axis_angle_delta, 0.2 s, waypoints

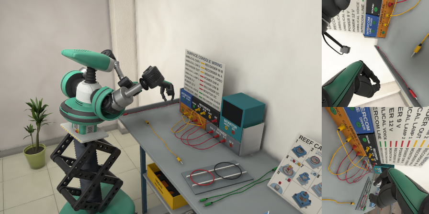R 423 -308 236, -41 -62 -67, 84 -55 0, 13, tips 15 27 124, 15 67 125, 6 43 74, -10 40 66, -22 39 60. L 366 -24 194, 21 66 -72, -96 29 -1, 0, tips 15 -37 124, 18 -49 125, 6 -43 68, -10 -41 61, -21 -40 55. Base. Camera -702 -1455 948, 61 66 -43, 73 -68 0

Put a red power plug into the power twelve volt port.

right position: -0.1 -0.2 0.0; rotation: 0.85 -0.52 0.07 0.2; gripper: 1.3; thumb: 0.0 0.0 0.0; index: 0.0 0.0 0.0; middle: 0.0 0.0 0.1; ring: 0.0 0.0 0.0; little: 0.0 0.0 0.0
left position: -0.1 -0.2 0.0; rotation: 0.86 -0.50 -0.01 0.2; thumb: 0.1 -0.4 -0.2; index: 0.0 -0.2 0.0; middle: 0.0 0.0 0.1; ring: 0.0 0.0 0.0; little: 0.0 0.0 0.0
base: 1.1 3.5 1.6
